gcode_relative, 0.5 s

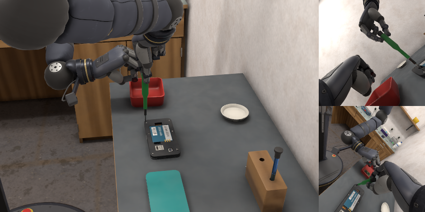R 420 -53 1025, 4 4 -100, -37 93 2, 1, tips 18 37 124, 16 62 125, 7 45 63, -10 43 56, -22 42 51. L 409 64 961, 83 26 -49, -51 2 -86, 0, tips 21 -44 81, 17 -48 124, 6 -44 74, -10 -40 66, -23 -38 60. Base. Camera 509 -868 1489, -6 83 -56, 100 7 -1

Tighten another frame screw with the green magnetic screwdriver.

T1 G91 G1 X0.5 Y3.2 Z-0.6 A0.1 B0.0 C58.9 S0.0
